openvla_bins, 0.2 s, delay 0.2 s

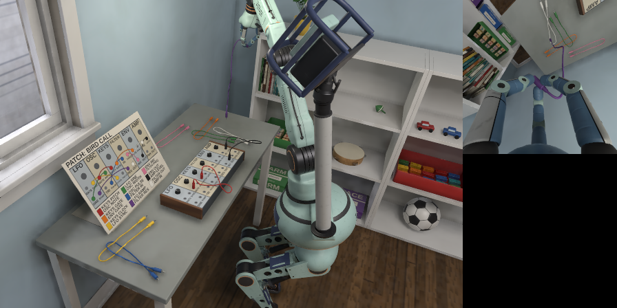R 64 -502 1693, -16 68 71, -99 -9 -14, 12, tips 0 -19 148, 11 2 146, -11 3 146. Base. Camera 1787, 7 -81 -58

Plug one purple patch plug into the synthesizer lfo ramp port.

120 133 116 128 124 125 0 128 128 128 128 128 128 128 128 128 128 128 128
